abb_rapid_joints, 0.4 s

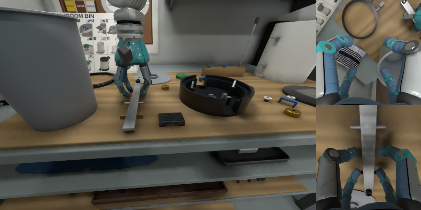R joints 105 9 -99 63 113 -70 20, 469 64 33, -1 1 -100, 66 75 0, 46, tips 0 -29 123, 30 0 123, 0 30 123, -30 0 123. L joints 121 63 -96 89 -67 84 -37, 518 238 284, 21 0 -98, 9 -100 2, 70, tips 0 42 123, 42 0 123, 0 -42 123, -42 0 123. Torso joints 413. Base. Head 0 32. Camera 167 0 167, 85 0 -52, 0 -100 0
T_ROB_R: MoveAbsJ [104.8,9.2,-98.7,63.0,112.8,-70.2,20.1], vmax, fine, tool0;
T_ROB_R: g_MoveTo 45.5;
T_ROB_R: Set_thumb [0.0,-29.4,123.2];
T_ROB_R: Set_index [29.5,0.0,123.2];
T_ROB_R: Set_middle [0.0,29.5,123.2];
T_ROB_R: Set_ring [-29.5,0.0,123.2];
T_ROB_L: MoveAbsJ [120.7,62.9,-95.8,88.9,-67.1,84.4,-37.2], vmax, fine, tool0;
T_ROB_L: g_MoveTo 69.9;
T_ROB_L: Set_thumb [0.0,41.7,123.1];
T_ROB_L: Set_index [41.6,0.0,122.8];
T_ROB_L: Set_middle [0.0,-41.6,122.8];
T_ROB_L: Set_ring [-41.6,0.0,122.8];
Set_torso [412.7];
Set_base [0.0,0.0,0.0];
Set_head [0.0,31.5];

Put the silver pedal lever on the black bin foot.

T_ROB_R: MoveAbsJ [104.3,9.0,-98.8,63.0,112.4,-69.8,20.2], vmax, fine, tool0;
T_ROB_R: g_MoveTo 39.9;
T_ROB_R: Set_thumb [0.0,-25.4,123.2];
T_ROB_R: Set_index [25.5,0.0,123.2];
T_ROB_R: Set_middle [0.0,25.5,123.2];
T_ROB_R: Set_ring [-25.5,0.0,123.2];
T_ROB_L: Set_thumb [0.0,41.6,123.3];
T_ROB_L: Set_index [41.6,0.0,123.1];
T_ROB_L: Set_middle [0.0,-41.6,123.1];
T_ROB_L: Set_ring [-41.6,0.0,123.1];
